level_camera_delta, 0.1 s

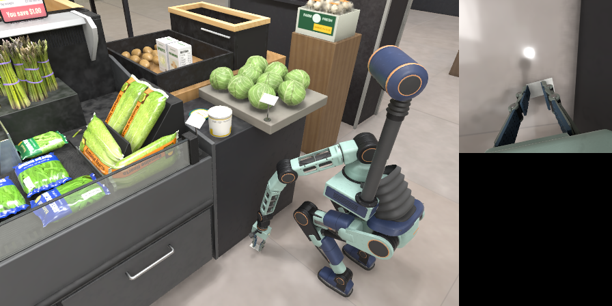R 173 1560 1222, -9 99 6, -81 -10 58, 31. Camera 1584, 0 58 81, 100 0 0

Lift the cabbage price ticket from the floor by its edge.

R485503507501509502499
